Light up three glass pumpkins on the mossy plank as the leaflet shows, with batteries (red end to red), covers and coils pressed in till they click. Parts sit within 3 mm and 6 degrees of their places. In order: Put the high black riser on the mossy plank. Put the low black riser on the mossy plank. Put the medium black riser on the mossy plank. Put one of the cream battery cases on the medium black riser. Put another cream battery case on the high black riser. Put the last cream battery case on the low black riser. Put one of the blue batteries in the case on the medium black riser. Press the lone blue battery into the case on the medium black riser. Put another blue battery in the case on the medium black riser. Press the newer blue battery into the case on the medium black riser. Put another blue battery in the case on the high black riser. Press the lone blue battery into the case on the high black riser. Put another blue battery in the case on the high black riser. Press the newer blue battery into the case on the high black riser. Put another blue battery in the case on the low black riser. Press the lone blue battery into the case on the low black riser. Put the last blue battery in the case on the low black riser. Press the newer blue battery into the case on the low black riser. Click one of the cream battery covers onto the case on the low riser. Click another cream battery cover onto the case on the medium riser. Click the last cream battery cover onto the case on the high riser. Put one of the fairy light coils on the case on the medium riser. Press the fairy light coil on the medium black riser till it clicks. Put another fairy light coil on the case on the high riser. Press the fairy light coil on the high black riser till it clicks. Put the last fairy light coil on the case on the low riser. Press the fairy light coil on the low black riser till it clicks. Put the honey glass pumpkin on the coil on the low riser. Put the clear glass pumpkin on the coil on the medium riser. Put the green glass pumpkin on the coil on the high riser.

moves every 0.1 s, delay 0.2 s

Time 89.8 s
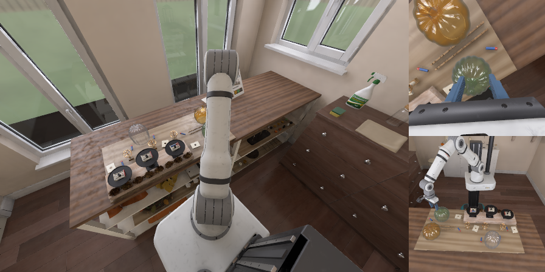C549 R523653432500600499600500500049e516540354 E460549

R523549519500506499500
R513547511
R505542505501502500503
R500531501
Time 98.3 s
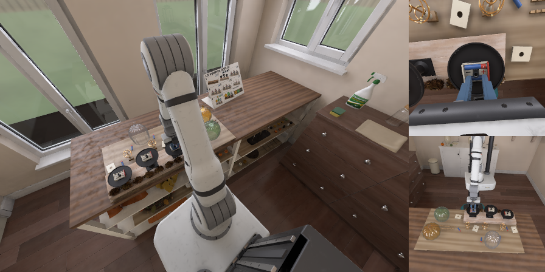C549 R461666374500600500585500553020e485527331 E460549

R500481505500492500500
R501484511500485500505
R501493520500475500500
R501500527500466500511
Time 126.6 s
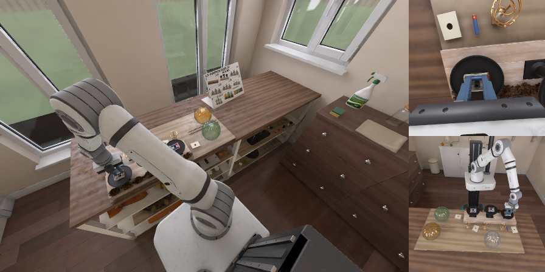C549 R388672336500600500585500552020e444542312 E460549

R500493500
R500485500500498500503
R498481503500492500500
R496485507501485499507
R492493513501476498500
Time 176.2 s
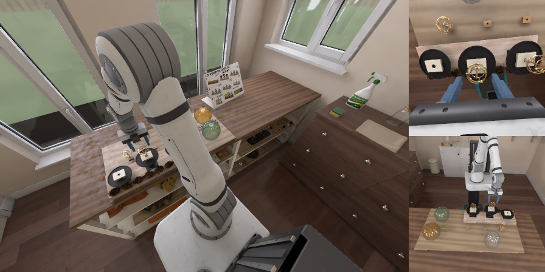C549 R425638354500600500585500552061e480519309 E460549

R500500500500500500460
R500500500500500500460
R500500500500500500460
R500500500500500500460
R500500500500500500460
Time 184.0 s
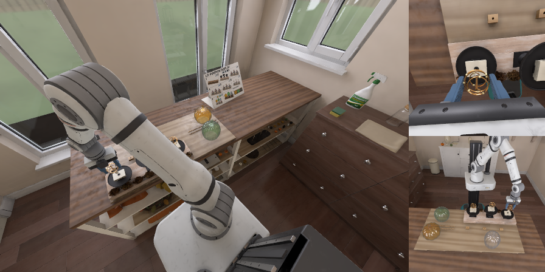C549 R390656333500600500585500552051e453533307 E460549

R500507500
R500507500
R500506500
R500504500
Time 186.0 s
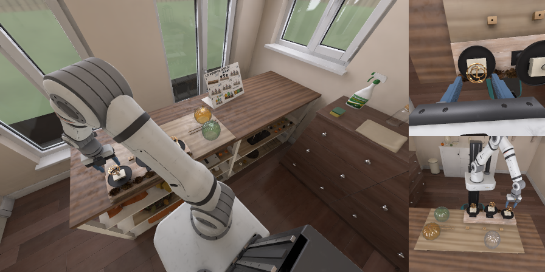C549 R390651333500600500585500552061e456531306 E460549

R500500500500500500460
R500500500500500500460
R500500500500500500460
hold
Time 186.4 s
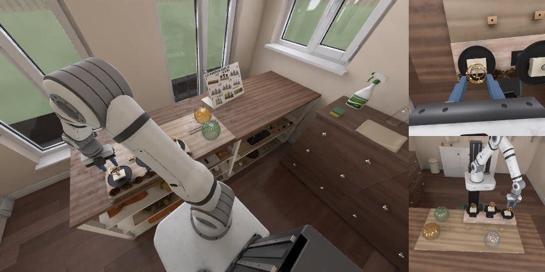C549 R390651333500600500585500552036e456531306 E460549

hold
hold
hold
hold
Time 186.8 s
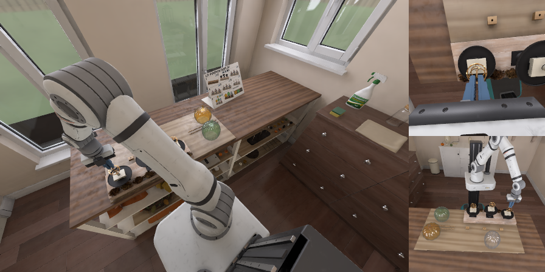C549 R390651333500600500585500552000e456531306 E460549

R500501500
R500504500
R500508500
R500511500
R501512499
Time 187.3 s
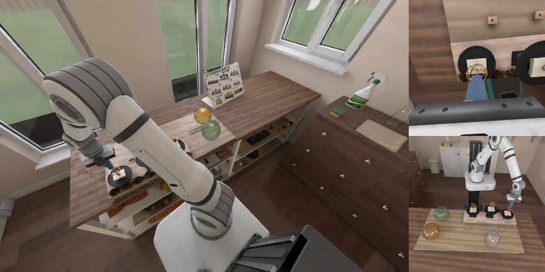C549 R390651333500600500585501552000e456531306 E460549

R500512500
hold
hold
R501511499
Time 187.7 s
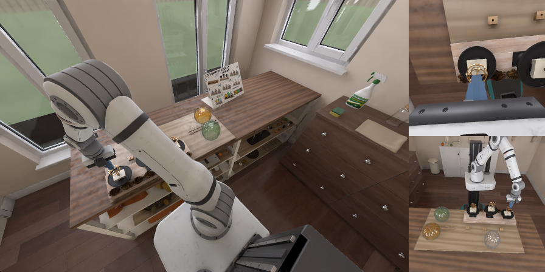C549 R390652333499600500585501552000e454532307 E460549

R501510499
R501501500
R502491501
R505482506500502499500
R512477513500505500510
R521479524500508500507
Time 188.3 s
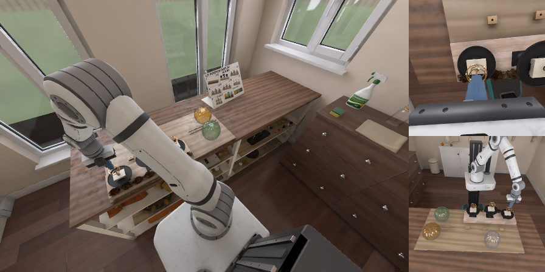C549 R391651333500600500585500552000e456531306 E460549

R529483534500511500508
R535483542500514500500
R541484547500517500500
R544487551500518500504
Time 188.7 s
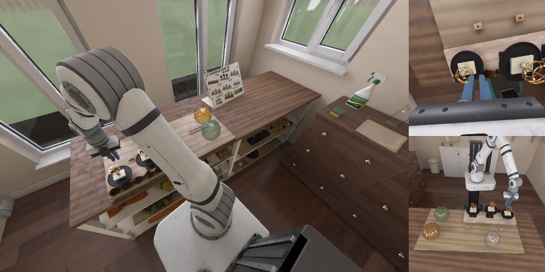C549 R399643342500600500590500543007e464526308 E460549

R544492552500518499507
R544498552500518499500
R544502553501518499503
R545504553501518500500
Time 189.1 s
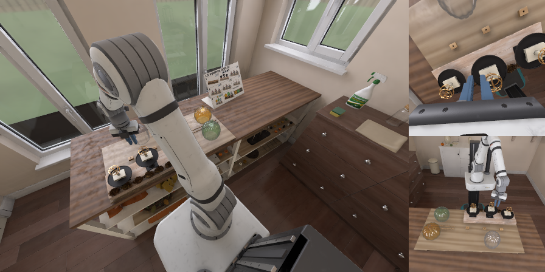C549 R416637363499600499598501519013e474524315 E460549

R545504552500518500503
R545504552500518499500
R545504553501518499503
R544504553501518499500
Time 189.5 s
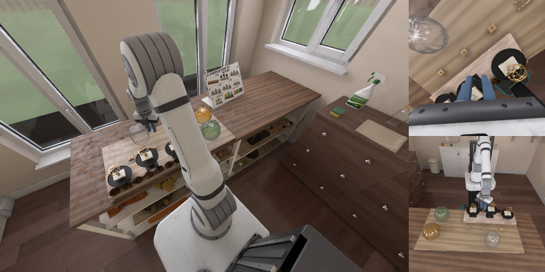C549 R434638385499600499600501492019e481525325 E460549

R544504552501518500503
R544504552500518500500
R545504553500518500503
R545504553501518499500
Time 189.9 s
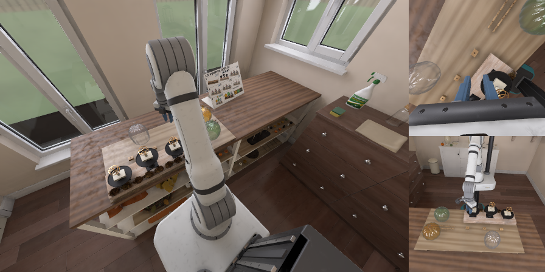C549 R453640407499600500594500467025e487530336 E460549

R545504552501518499503
R544504552501518499500
R544504552500518500503
R543504551500518500500
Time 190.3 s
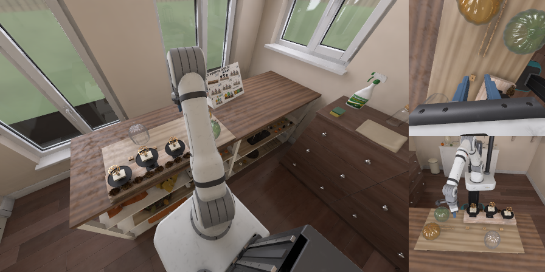C549 R472642429500600500582500443031e494539350 E460549

R542504549501517500500
R537503543501515500500
R530504535501512500500
R521509525501509499500
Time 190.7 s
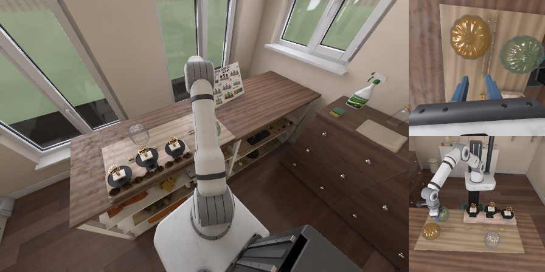C549 R490643451499600499565500424034e502553364 E460549

R514515517501506499503
R507517509500503500500
R502515504
R500509500
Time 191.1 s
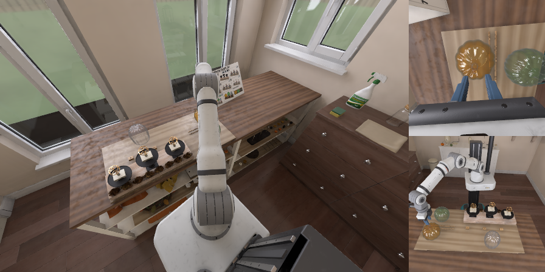C549 R500647462500600500553500415037e506566372 E460549

hold
hold
hold
hold
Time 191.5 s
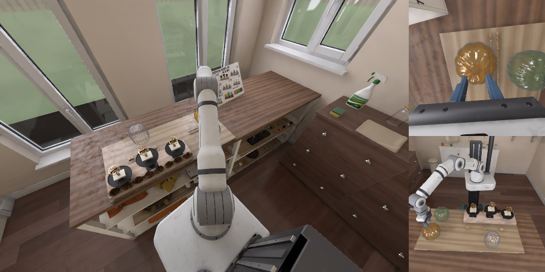C549 R500651463500600500552500415037e507569373 E460549

hold
R499506501
R499514501
R499520501
R500521500
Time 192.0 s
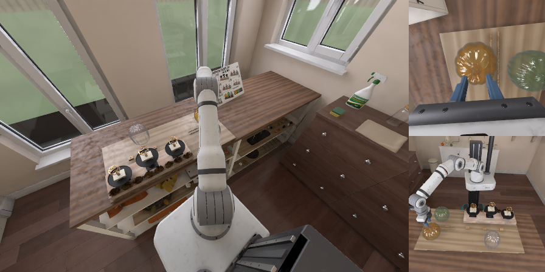C549 R500653463500600500553500415037e507569374 E460549

R500517500
R500512500
hold
hold
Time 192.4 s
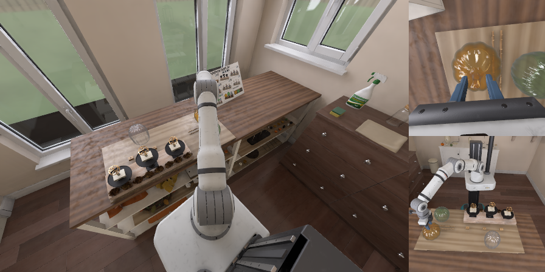C549 R500661463500600500553500415037e506573375 E460549

R500499500
R500500500500500500471
hold
hold
hold
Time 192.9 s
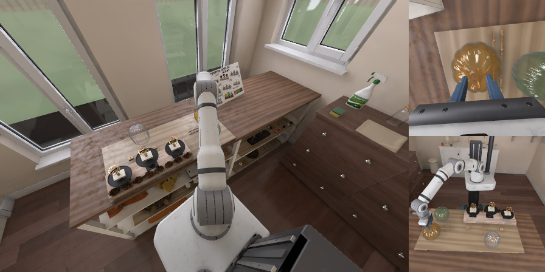C549 R500662463500600500553500415037e506573375 E460549

hold
hold
hold
hold
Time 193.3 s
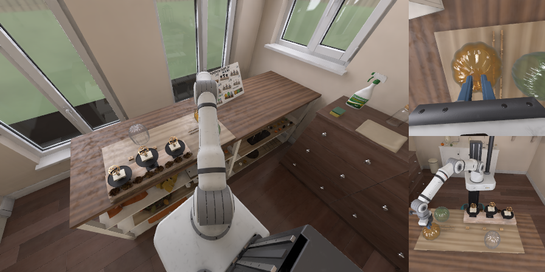C549 R500662463500600500553500415017e506573375 E460549

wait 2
R499488499501499500500
R497477497501497500500
R491471489500492500500
R483472479500487499500
R473473468500479499500
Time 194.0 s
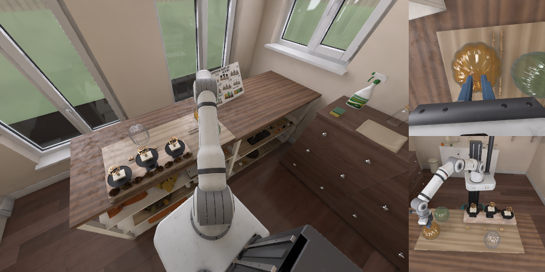C549 R499658463500600500554500416017e506570374 E460549

R465472458500472500500
R460472452500467500500
R458472450500465500500
R457472449499465500500
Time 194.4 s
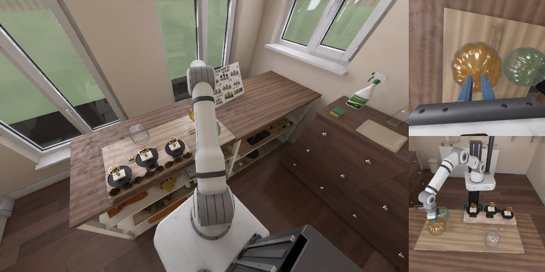C549 R489647450500600500576500435017e501554364 E460549

R457471449499465500500
R457471449499465500500
R457471449500465500500
R457472449500465500500
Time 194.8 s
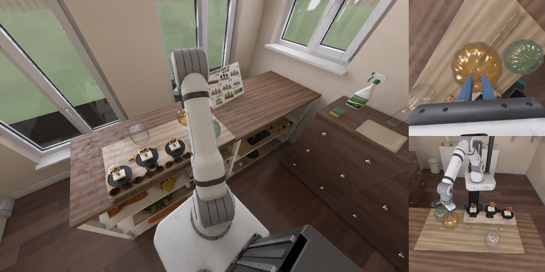C549 R471636429500600500598500481017e494537348 E460549

R457471449500465500500
R456471449500465500500
R456471449500465500500
R457472449500465500500
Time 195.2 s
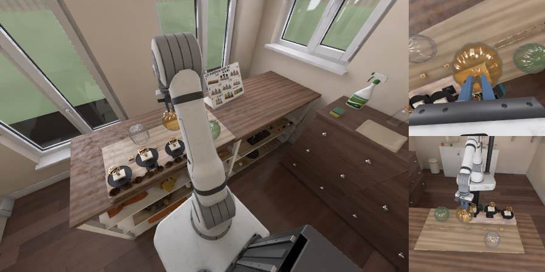C549 R454624408500600500595500532017e490526331 E460549

R457472450500465500500
R456471449499465500500
R455472449500465500500
R455478449500464500500
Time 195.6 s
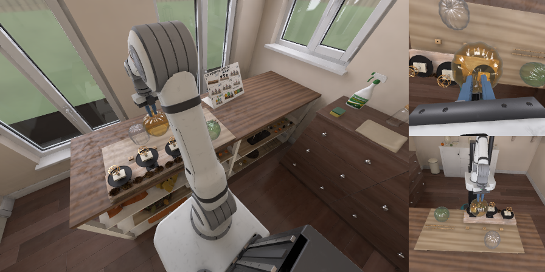C549 R436613386500600501567500574017e487520316 E460549

R455485447500463500500
R453496447500463500500
R453506446500463500500
R455512448499464500500
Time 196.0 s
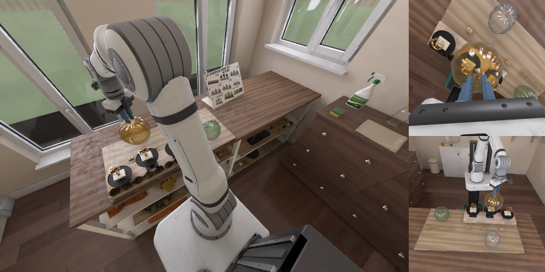C549 R417604365500600500520500598017e485517306 E460549

R458512451499467500500
R464511459500472500500
R471510468500478500500
R482515480500486501500
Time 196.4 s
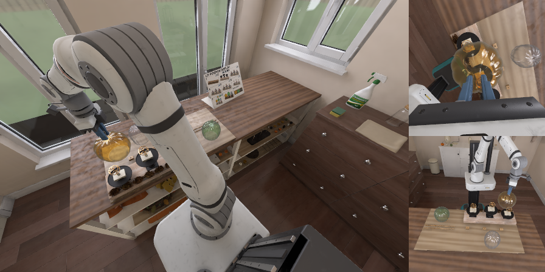C549 R399608343500600500469500595017e477519301 E460549

R490524490500493501500
R496534496500497500500
R498540499
R500542500
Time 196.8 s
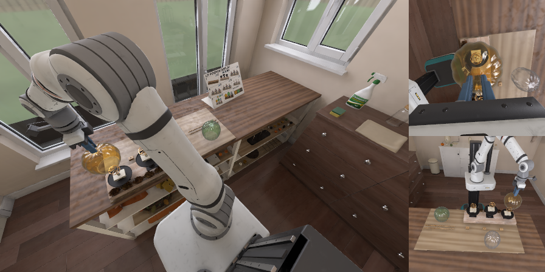C549 R391616333500600500448499586017e471521300 E460549

R501539501
R500529500
R500519500
R500508500
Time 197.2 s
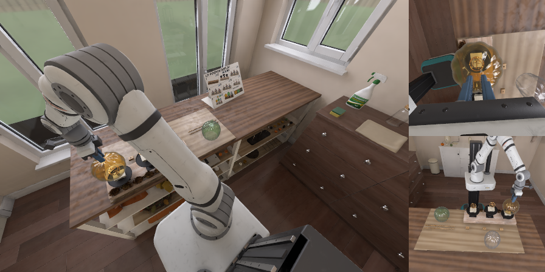C549 R390633333500600500447500585017e464525303 E460549

R501501500
hold
hold
hold
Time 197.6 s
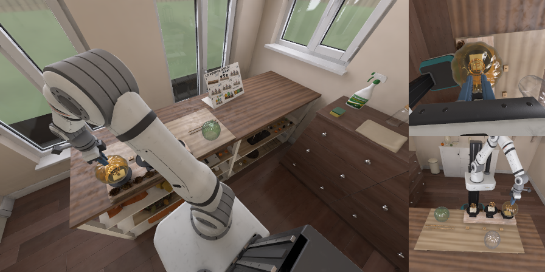C549 R390639333500600500448500585017e461527304 E460549

R501501499
R502504499
R502507499
R501508500
R501508500
R500506500
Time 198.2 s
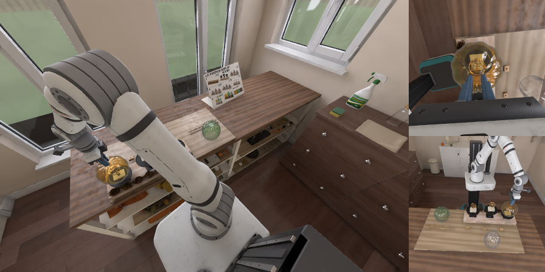C549 R391641333500600500448500585017e461527304 E460549

R500504500
R500502500
R501501500
hold
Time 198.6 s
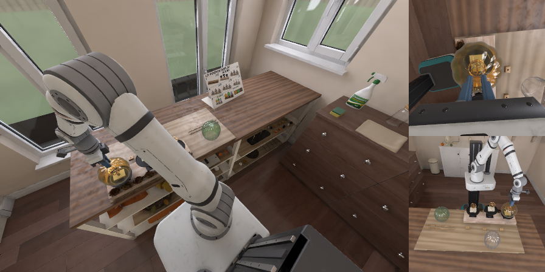C549 R391644333500600500448500585017e459528305 E460549

hold
R500500500500500500500
hold
R500501499500500500516
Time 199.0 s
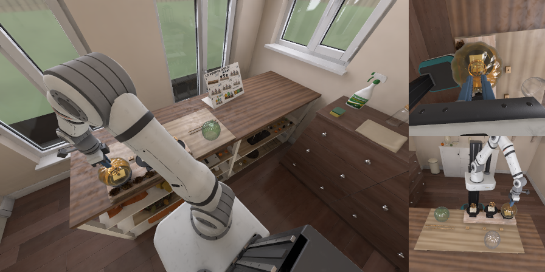C549 R391645333500600500448500585017e459528305 E460549

hold
R500500500
hold
hold
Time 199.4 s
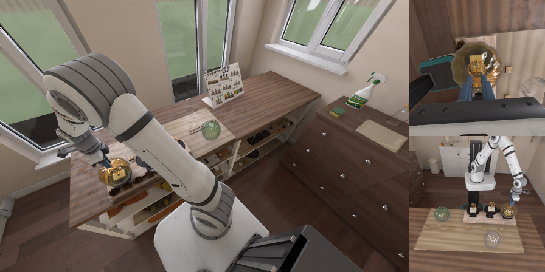C549 R391645333500600500448500585018e459529305 E460549

hold
hold
hold
R500500500500500500476
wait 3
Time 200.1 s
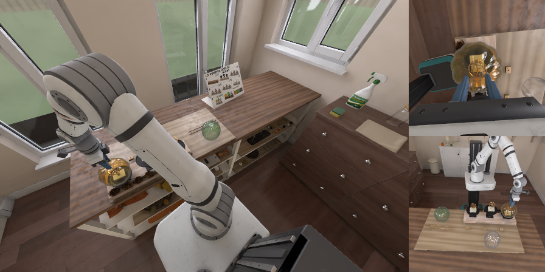C549 R391645333500600500448500585033e459529305 E460549

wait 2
R501499500
R501497500
R500496500
R499496501
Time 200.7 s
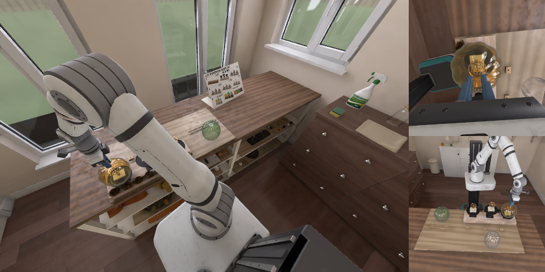C549 R391645333500600500448500585017e459528305 E460549

R499498501
R500500501
R500501500
R500501500
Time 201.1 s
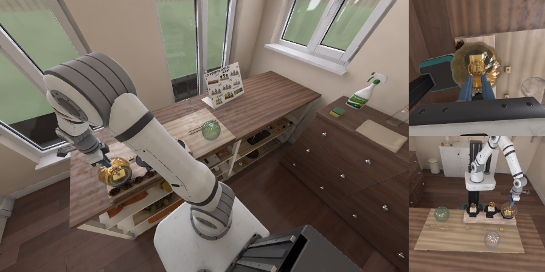C549 R391644333500600500448500585017e459528305 E460549

R500501500500500500516
R500500500
hold
hold
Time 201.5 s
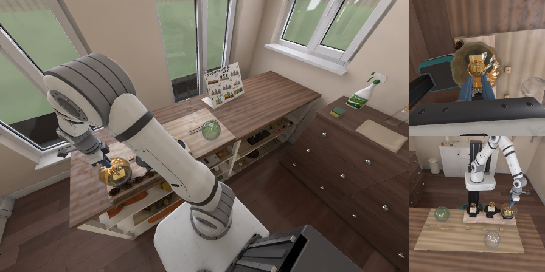C549 R391645333500600500448500585017e459529305 E460549

hold
hold
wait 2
R501488500
R501476500
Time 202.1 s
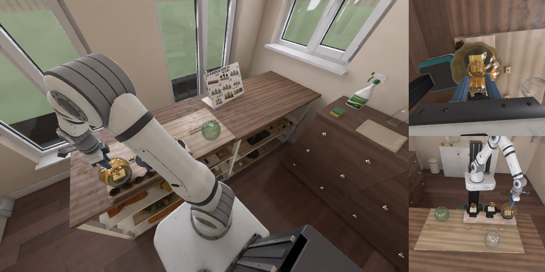C549 R391645333500600500448500585033e459529305 E460549

R500467502
R500467506
R500477517
R501490529
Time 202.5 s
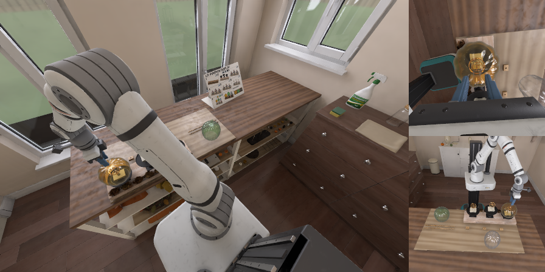C549 R391637333500600500448500585033e462526304 E460549

R501501545
R501506556
R502508564
R502509568501499500503
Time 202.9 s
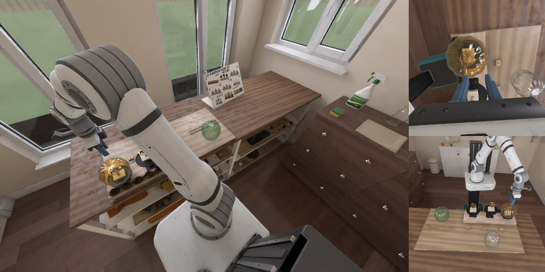C549 R391631345500600500448500585033e463527308 E460549

R502510570
R501510570
R502510569
R502509566
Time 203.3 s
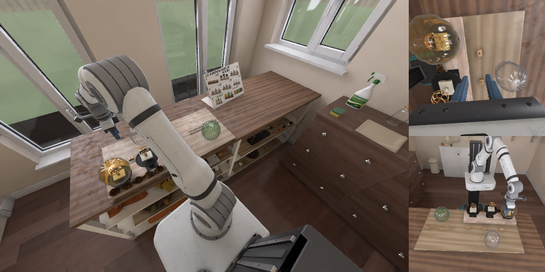C549 R391635373500600500447500585036e459536323 E460549

R501508557
R501508546
R500513532
R500518521
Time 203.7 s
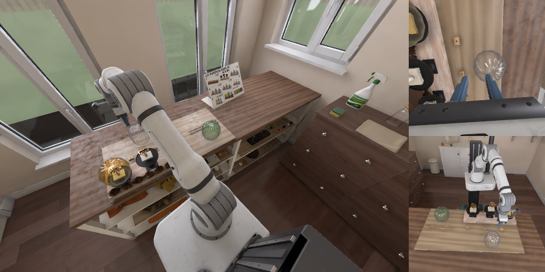C549 R392638400500600499447501585036e455550339 E460549

R500520510
R500516503
R500509499
hold
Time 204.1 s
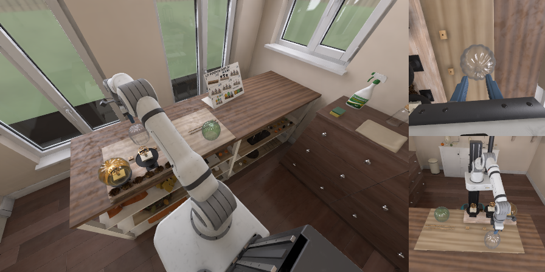C549 R392645410500600500447500585036e453559345 E460549

hold
hold
R500500500
R500501500
R500507501
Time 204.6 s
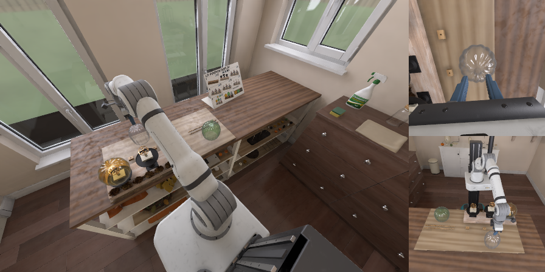C549 R392648410500600500447500585036e453560346 E460549

R499513501
R499519501
R499522501
R500518500
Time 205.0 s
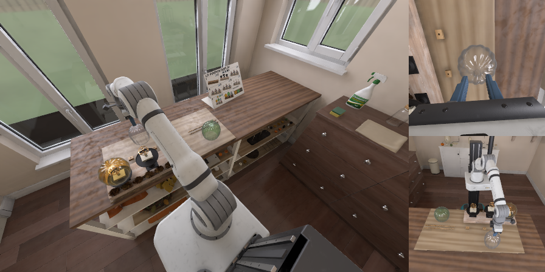C549 R391651410500600500447500585036e452561346 E460549

R500512500
hold
hold
hold
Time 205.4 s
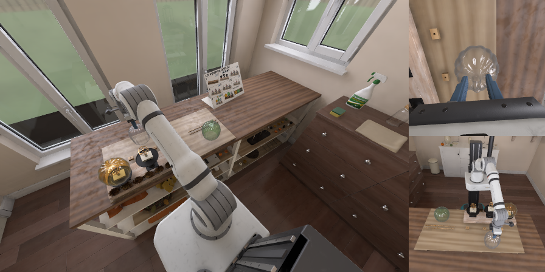C549 R391658410500600500447500585036e451565348 E460549

R500500500500500500472
hold
hold
hold
hold
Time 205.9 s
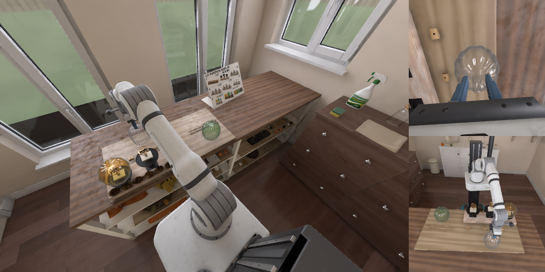C549 R391659410500600500447500585030e451565348 E460549

hold
hold
hold
hold
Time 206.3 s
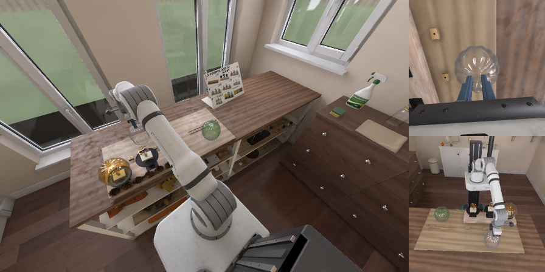C549 R391658411500600500447500585018e451565348 E460549

hold
R501490499
R504480498
R511471494
R520469490
R531465485
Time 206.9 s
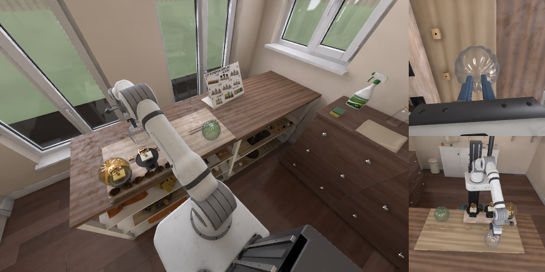C549 R392655410500600500447500585018e452563347 E460549

R539462480
R545460477
R547459476
R548458476499501500500
